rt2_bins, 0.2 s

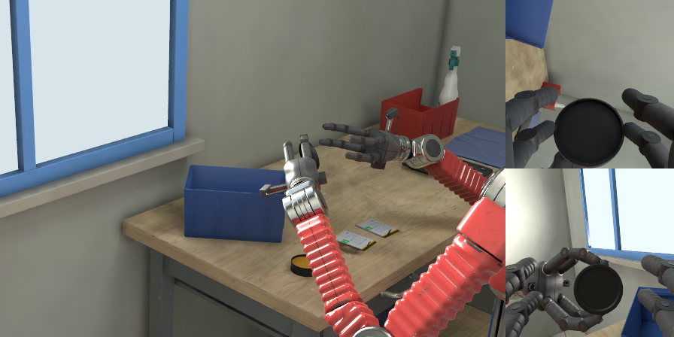R 523 65 1140, 41 89 21, 91 -40 -8, 96, tips 18 -56 147, 18 56 147, -18 56 147, -18 -56 147. L 567 144 1103, 65 -76 3, 19 20 96, 58, tips 18 37 147, 18 -37 147, -18 -41 147, -18 41 147. Camera -465 1536 1773, 60 -71 -37, -75 -66 6

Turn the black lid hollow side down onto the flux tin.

0 128 128 128 128 128 128 60 128 128 128 128 128 128 128 128 128 128 128 128 120 127 126 115 130 126 137 128 128 128 128 128 128 128 129 128 128 126 127
